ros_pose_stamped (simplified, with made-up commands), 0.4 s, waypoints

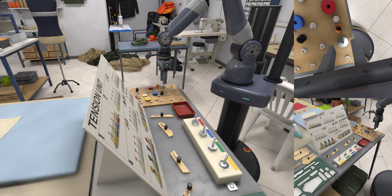R 342 -303 53, -1 1 -100, -59 -80 0, 34. Base. Camera 1023 185 419, -64 -58 -50, -66 75 -2
pose: {position: {x: 0.3421, y: -0.3032, z: 0.0527}, orientation: {x: -0.950, y: 0.313, z: 0.004, w: 0.001}}
gripper: {position: 0.0339}
base: {forward: 0.0000, left: 0.0000, turn_left: 0.000}

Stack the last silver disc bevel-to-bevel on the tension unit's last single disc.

pose: {position: {x: 0.3428, y: -0.3018, z: 0.0303}, orientation: {x: -0.950, y: 0.313, z: 0.004, w: 0.001}}
base: {forward: 0.0001, left: 0.0001, turn_left: 0.000}
